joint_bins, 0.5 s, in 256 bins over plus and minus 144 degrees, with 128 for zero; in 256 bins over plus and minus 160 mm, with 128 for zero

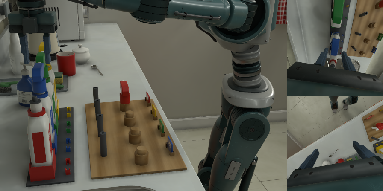R joints 121 50 -95 115 -64 98 -114, 371 -190 317, 0 0 -100, 0 100 0, 110. L joints 104 45 -93 49 -87 101 -77, 572 437 273, 0 1 -100, -99 -16 0, 44. Torso joints 492. Base. Camera 166 1354 569, 13 -91 -38, -99 -14 0

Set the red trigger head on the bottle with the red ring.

128 128 128 128 128 128 128 255 129 133 128 152 132 128 150 102 127 128 128 128
